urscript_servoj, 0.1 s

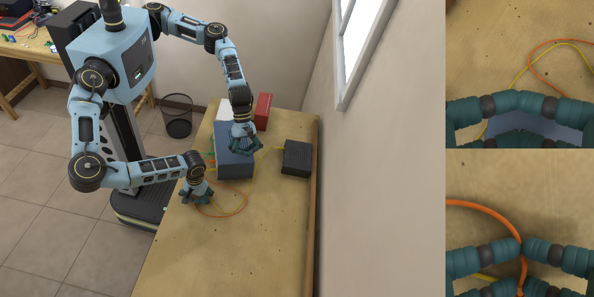R joints 53 64 -77 105 -111 75 46, 424 -298 -2, 0 0 -100, -100 7 0, 0, tips 19 -7 109, 19 8 109, -19 9 109, -19 -9 109. L joints 86 -2 -97 61 87 -49 94, 573 -157 139, 29 -46 -84, -86 -50 -2, 0, tips 19 3 108, 19 -6 110, -19 -5 107, -19 5 107. Torso joints 703. Base. Camera 653 -798 946, -16 62 -77, 96 28 2
servoj([0.9319, 1.1226, -1.3509, 1.8400, -1.9372, 1.3003, 0.8086]) # right
rq_move(255) # right
set_thumb([0.019, -0.007, 0.109]) # right
set_index([0.019, 0.008, 0.109]) # right
set_middle([-0.019, 0.009, 0.109]) # right
set_ring([-0.019, -0.009, 0.109]) # right
servoj([1.5003, -0.0286, -1.6989, 1.0575, 1.5154, -0.8476, 1.6368]) # left
rq_move(255) # left
set_thumb([0.019, 0.003, 0.108]) # left
set_index([0.019, -0.006, 0.110]) # left
set_middle([-0.019, -0.005, 0.107]) # left
set_ring([-0.019, 0.005, 0.107]) # left
set_torso([0.703])
set_base([0.000, 0.000, 0.0000])

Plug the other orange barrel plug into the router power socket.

servoj([0.9574, 1.1445, -1.3308, 1.8761, -1.9110, 1.3411, 0.8125]) # right
set_thumb([0.019, -0.004, 0.107]) # right
set_index([0.019, 0.004, 0.106]) # right
set_middle([-0.019, 0.005, 0.107]) # right
set_ring([-0.019, -0.005, 0.107]) # right
servoj([1.5005, -0.0282, -1.6990, 1.0583, 1.5151, -0.8474, 1.6374]) # left
set_thumb([0.019, -0.008, 0.098]) # left
set_index([0.019, 0.013, 0.091]) # left
set_middle([-0.019, 0.010, 0.093]) # left
set_ring([-0.019, -0.010, 0.094]) # left
set_base([0.000, 0.000, -0.0002])
